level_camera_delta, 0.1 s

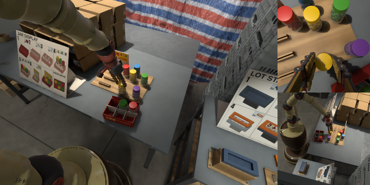R -81 540 545, 20 96 21, 73 -1 -68, 42. Base. Camera 632, 3 76 65, 100 -4 0

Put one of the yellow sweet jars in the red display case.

R500480501500500500491 B500500500
